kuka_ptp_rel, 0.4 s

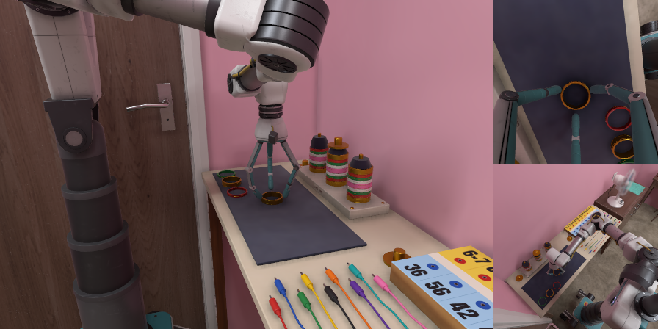R joints 74 28 -107 114 66 -75 -44, 450 -17 32, 0 0 -100, -71 70 0, 62, tips 0 -37 199, 32 19 199, -32 19 199. Torso joints 428. Base. Camera 170 -869 416, 23 92 -32, 97 -25 -4

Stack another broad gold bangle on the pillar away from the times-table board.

PTP_REL {A1 -0.61, A2 -0.08, A3 -0.27, A4 -0.55, A5 -0.64, A6 0.43, A7 -0.15}
GRIP(60.9)
SET_thumb({thumb_x 0.0, thumb_y 1.1, thumb_z 0.0})
SET_index({index_x -1.1, index_y -0.5, index_z 0.0})
SET_middle({middle_x 1.1, middle_y -0.5, middle_z 0.0})
